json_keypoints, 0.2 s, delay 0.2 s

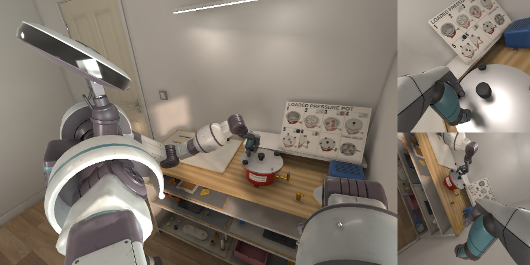R 546 -453 1137, 37 -27 -89, 58 81 -1, 34, tips 21 21 153, 21 96 155, 9 54 93. L 776 133 965, 0 1 -100, -98 -21 0, 22, tips 21 -28 153, 23 -87 155, 9 -54 93. Base. Camera 76 -598 1640, 39 79 -46, 87 -49 -10
{"right": {"points": [501.2, -420.5, 1243.1, 530.0, -475.3, 1136.8, 561.5, -431.2, 1136.4], "thumb": [21.4, 20.5, 153.4], "index": [21.2, 95.8, 154.6], "middle": [8.6, 54.5, 92.6]}, "left": {"points": [776.5, 132.5, 1085.4, 755.7, 128.7, 965.4, 797.2, 137.8, 965.4], "thumb": [21.1, -27.9, 153.4], "index": [22.6, -87.2, 154.8], "middle": [8.6, -54.3, 92.9]}, "base": [0.0, 0.0, 0.000]}

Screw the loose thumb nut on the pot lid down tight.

{"right": {"points": [500.2, -419.1, 1244.0, 529.2, -474.1, 1137.9, 560.7, -429.9, 1137.5], "thumb": [21.4, 20.7, 153.4], "index": [21.1, 95.8, 154.6], "middle": [8.6, 54.6, 92.1]}, "left": {"points": [762.4, 150.9, 1086.1, 741.8, 146.8, 966.1, 782.6, 155.7, 966.1], "thumb": [21.0, -27.6, 153.5], "index": [21.8, -86.7, 154.6], "middle": [8.5, -54.4, 92.5]}, "base": [-0.1, 0.0, 0.001]}
